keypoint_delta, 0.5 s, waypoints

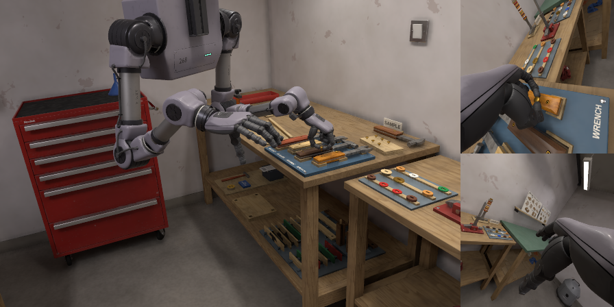R 43 330 854, 53 83 -19, 73 -56 -40, 96, tips 15 -12 123, 26 105 124, 5 106 125, -16 106 122, -40 102 103. L 305 538 1340, 0 100 0, -93 0 37, 1, tips 15 -34 108, 22 -56 109, 5 -44 63, -12 -42 56, -28 -39 51. Base. Camera 606, -3 36 93, 100 8 0

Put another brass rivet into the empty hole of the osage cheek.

R500500500 L499520493503499498495499501t501495498i499505498m500500500r500500500l500500500 B500500500
